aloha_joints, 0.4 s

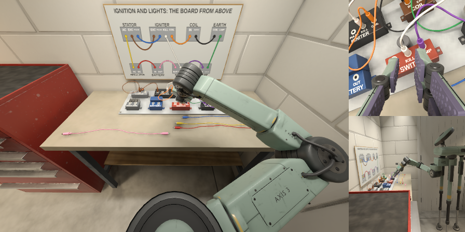R joints 70 95 -64 128 -107 85 85, 732 -40 113, 69 -1 -73, -33 -89 -30, 21. Torso joints 491. Base. Head 0 43. Camera 239 0 446, 73 0 -68, 0 -100 0
[1.227, 1.658, -1.119, 2.243, -1.870, 1.478, 1.486, 0.17, 0.491, 0.000, 0.000, 0.000, 0.001, 0.750]

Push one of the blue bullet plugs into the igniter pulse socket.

[1.167, 1.707, -1.065, 2.099, -1.672, 1.607, 1.658, 0.41, 0.491, 0.000, 0.000, 0.000, 0.001, 0.750]
